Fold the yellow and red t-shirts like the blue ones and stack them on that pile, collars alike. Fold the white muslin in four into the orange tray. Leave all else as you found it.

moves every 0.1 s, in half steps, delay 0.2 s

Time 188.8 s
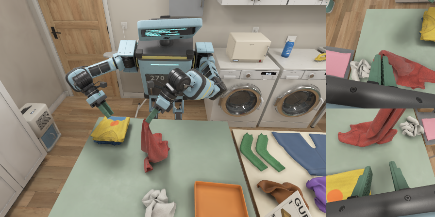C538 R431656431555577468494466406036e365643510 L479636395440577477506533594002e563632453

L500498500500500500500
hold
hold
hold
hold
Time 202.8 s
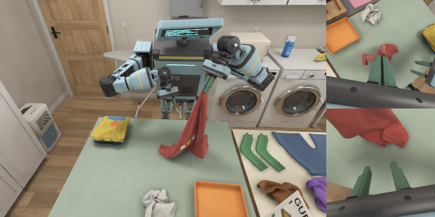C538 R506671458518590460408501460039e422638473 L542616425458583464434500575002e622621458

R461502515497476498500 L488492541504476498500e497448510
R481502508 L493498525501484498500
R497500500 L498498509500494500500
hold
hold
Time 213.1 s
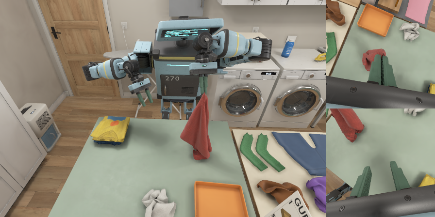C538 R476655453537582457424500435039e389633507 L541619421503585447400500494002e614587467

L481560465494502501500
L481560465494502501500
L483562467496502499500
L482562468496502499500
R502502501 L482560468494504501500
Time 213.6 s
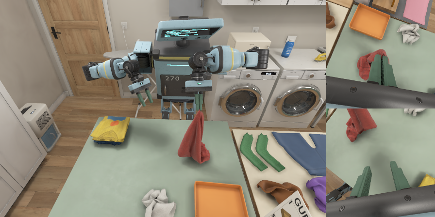C538 R476655453537582457424500435039e389633507 L536636412502583444400500496002e611596461

R512512504502506501500 L479558461493504499500
R524522506505512504500 L475556453492504501500
R529528505506514502500 L474556452492504501500
R529528505506514502500 L474554452490506500500e474530488
R529528508505514504500 L472554451490506500500e473530489
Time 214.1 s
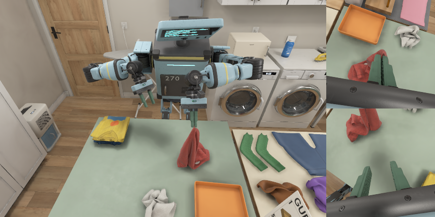C538 R480659454533584456421500439039e391634504 L530652401500579439400500500002e606606456

R531528509505512504500 L472554451492504501500e469534488
R529528508506512502500 L474556452492504501500e466538489
R528528506508514503500 L474556452490506500500e469540491
R529526508506514505500 L474552452490506500500e465538493
R527528508505514504500 L476554456493504499500e468538496
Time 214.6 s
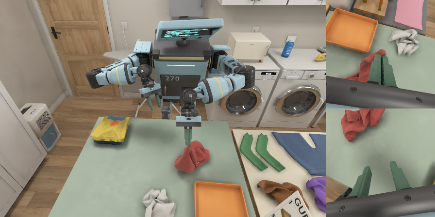C538 R487666456525587457414500449039e399637492 L523667388497574433400500504002e597615453

R516516505 L484532472494504501500
hold
R502498501500500500500
hold
hold
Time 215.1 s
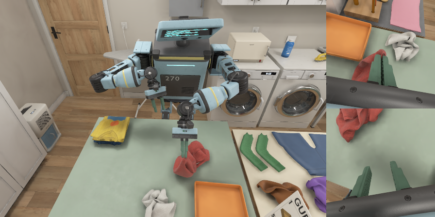C538 R492670457520588457410499456039e406639485 L519675380495571429400500507002e591623452

hold
hold
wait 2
R502508491500502500500 L500500500502512501500
R503518482500504500497 L503500500503526500500
R506522479500504500500 L506500499501532498500
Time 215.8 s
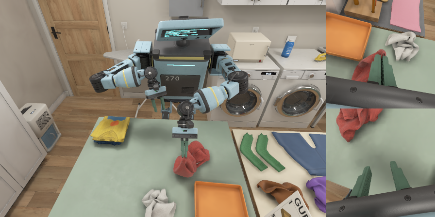C538 R492670457520588458410499456039e406639485 L519675380495571429400500507002e591623452

R507520481500504500497 L506500499501532498500
R506518482500504500500 L502500501503530500500
R505518481500504500500 L503500500503530500500
R506518479500506500500 L503500500500532500500e529496505
R506520479500506500497 L506500499500532500500
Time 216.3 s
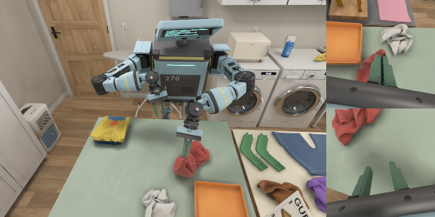C538 R493675452518588457409500460035e408642483 L520675380477572434406500533002e600623452

R507520481500504500500 L506500499503532500500
R506520482500504500500 L504504501504532498500
R505518481500504500500 L503500500501532498500
R507520478500506500500 L503500500501530498500
R518526466500506500500 L506502499500530500500
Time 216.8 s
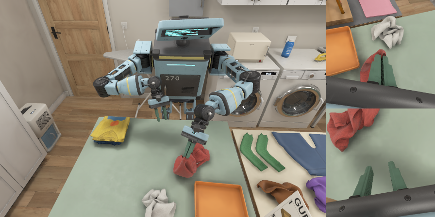C538 R495681447516589457407500464032e411645481 L521676380460573445419500559002e607624453

R531530456500504500497 L503502500500530500500
R536530450500504500500 L506502499501530498500
R536530450500506500500 L504504501501530498500
R535532451500506500500e542510475 L503502500500530500500
R535532451498506499500 L503504500500530500500
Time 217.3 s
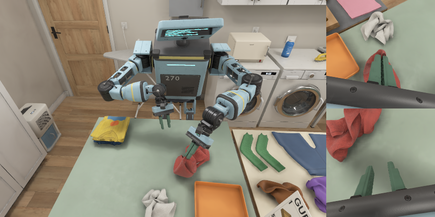C538 R501687437514589456405500468029e419649477 L522676380446574458438500579002e610628454

R536530450498506499500 L503502500500530497500
R535532451 L506502499500530497500
R536530450499504502500 L506502499500530497500
R535532449499506502500 L503504500501530498500
R536532450498506499500 L503502500501530498500
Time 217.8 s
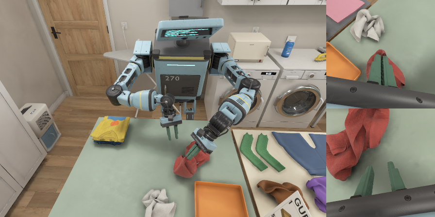C538 R511696424512589456404500473029e431653471 L523676380438574475462500593002e607634453

R533530454500504500500 L503502500501528498500
R519518472500502500500 L503500500498518499500
hold
hold
R500498500
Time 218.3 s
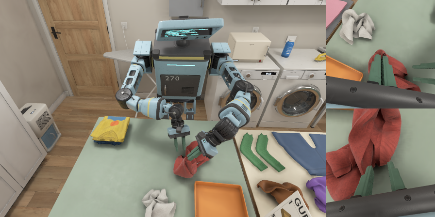C538 R520704412510589455403499477029e444656468 L524677380434574491485500599002e599637452

hold
R501512496
R502528491
R503538490e509512502
R503540490e510512500
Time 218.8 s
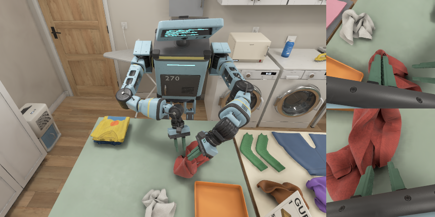C538 R520704411510589455403500477029e444657468 L524677380434574490486500599002e599637452

R506540489e512514501
R505540491
R502526491500500500497
R500512497500500500496
hold
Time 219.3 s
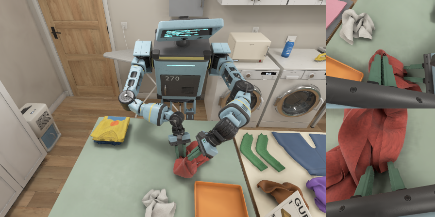C538 R521715409510589455403500477029e447661468 L524677380434574490486500599002e599637452

R500500500500500500503
hold
hold
hold
R502500501500500500492
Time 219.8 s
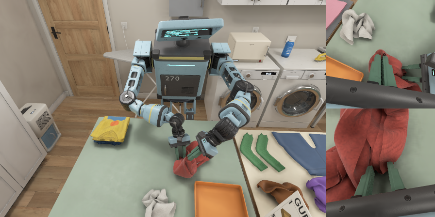C538 R521716408510589455403500477028e447661468 L524677380434574490486500599002e599637452

R504500501500500500490
R506500502
R506500502500500500491
R506500502500500500491
R504500501500500500497
R504500501
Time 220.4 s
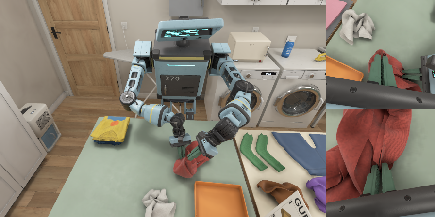C538 R522716408510589455403500477008e448661468 L524677380434574490486500599002e599637452

R504500501
hold
R503500500
hold
hold
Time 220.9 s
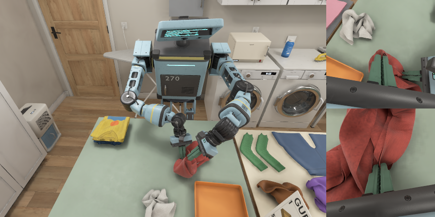C538 R523716409510589455403500477003e449661468 L524677380434574490486500599002e599637452

hold
R486478502498498499500
R475458503496496499500
R469448504496494499500
R469452504498494499500
R469450504498494499500e460470502
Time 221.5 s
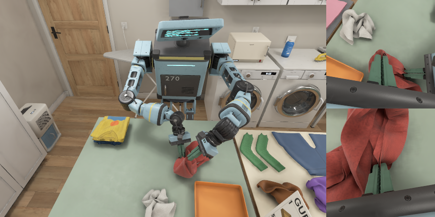C538 R521712409511588454403500476003e446660468 L524677380434574490486500599002e599637452

R469450504497494500500
R469450504497494500500
R469452504497494500500
R470450502496494499500
R470450502497494498500
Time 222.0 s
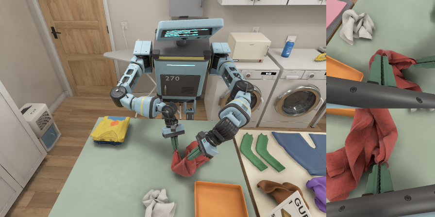C538 R512699410515587452405500470003e435653469 L524677380434574490486500599002e599637452

R469452504498494499500
R472454504497494500500
R483472502
R494490501500498500500
hold
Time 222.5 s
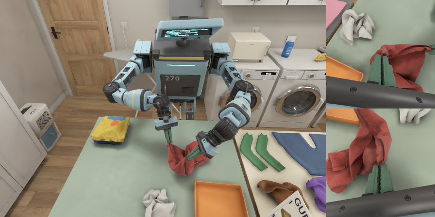C538 R504685411518585451406500465003e426647472 L524677380434574490486500599002e599637452

hold
hold
hold
hold
hold
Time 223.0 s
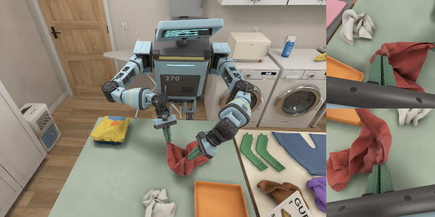C538 R504684411519585451407500464003e425647472 L524677380434574490486500599002e599637452

hold
hold
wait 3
R495484504496488499500 L507488511497508500500
R489466507492476501500e469478514 L516476522494514501500e532486504
R485458509490470503500 L519468527494516501500
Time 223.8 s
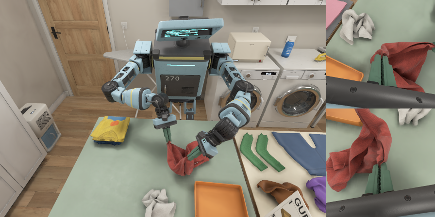C538 R504684411519585451407500463003e425647472 L524677380434574491486500599002e599637452

R487460510490470503500 L519468527494516501500
R487462507492470501500 L518472526494516501500
R485460506490470500500 L518470526493516502500
R487460507490470500500 L518470526494518501500
R487460510492472501500 L518470526494518501500
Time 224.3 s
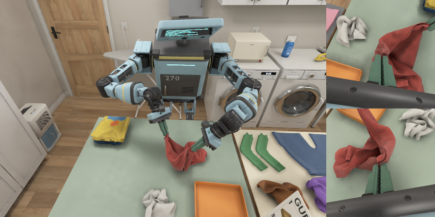C538 R500673413532581451420495440003e417642476 L529668387432574495500507600002e608634454

R487460507492472501500 L518468526493516499500
R487462507490470500500 L519470525492516501500
R487462507490470500500 L519470525493516502500
R487460507492470501500 L518470526494516501500
R487460507490470503500 L519468527494516501500e524482508
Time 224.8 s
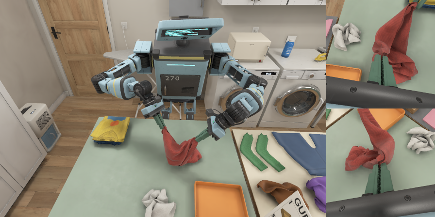C538 R497663416545577454440488421003e410638481 L534660394432573501515514598002e616631456

R488462509489470501500 L518470526494516501500
R485462509490472500500 L519470525494516501500
R487460507492474501500 L518468526494514501500
R488448509496478499500 L516454525496506502500
R488436509500484497500 L514438524500496503500
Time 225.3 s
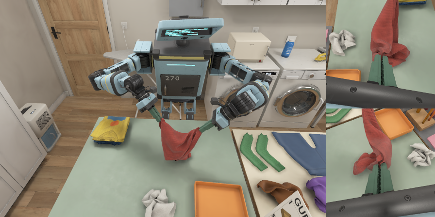C538 R493652418556573461463480409003e405636485 L539652401432573506529519594002e622628458

R488430509501488496500e498470499 L514430524502492504500
R489432507501490496500e501468498 L512430524502492504500e525468514
R489432507501490496500 L512430524502492504500e523466516
R491428508500490497500 L512428524502492504500
R490432510501490496500 L514432524503490502500
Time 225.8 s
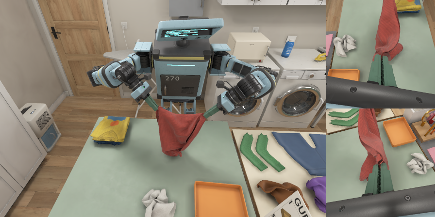C538 R490635420563571469475480405003e405630485 L543635408429571503525520595002e629622461

R491430508501490496500 L512428524502490504500
R491432508501490496500 L512430524502492504500
R491432508501488496500 L512432524502492504500e513468515
R489430507501488496500 L513430523502490504500e515464519
R491430508501490496500 L513430523504490505500
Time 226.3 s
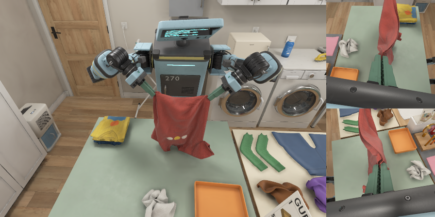C538 R487616423568569476484482403003e407623484 L546616414427569499516519597002e633615465

R490432510501490496500 L514432524504492505500
R491438508500490497500 L513436523502492504500
R495460504 L507458513
R499486502 L502486504500498500500
R498500499
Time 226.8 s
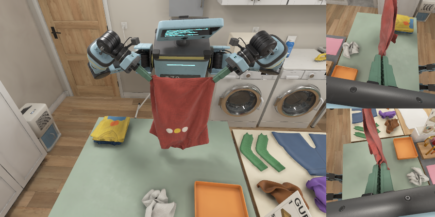C538 R485599425573566483493482402003e411615481 L549598421425566494507517598002e636607469

hold
hold
hold
hold
L500500500
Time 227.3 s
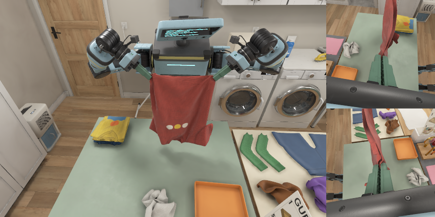C538 R485598425573566483493482402003e412614481 L549598421425566494507517598002e636606469

hold
hold
hold
hold
hold
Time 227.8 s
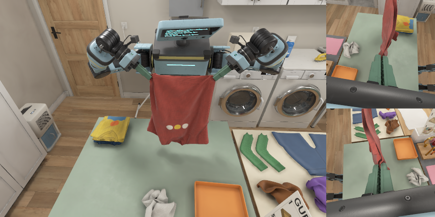C538 R485598425573566483493482402003e412614481 L549598421425566494507517598002e636606469

hold
hold
hold
hold
hold
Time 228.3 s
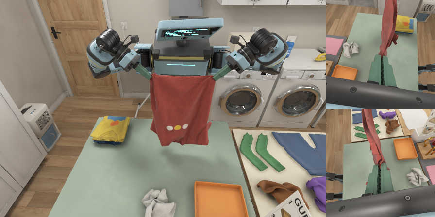C538 R485598425573566483493482402003e412614481 L549598421425566494507517598002e636606469

hold
hold
hold
hold
hold
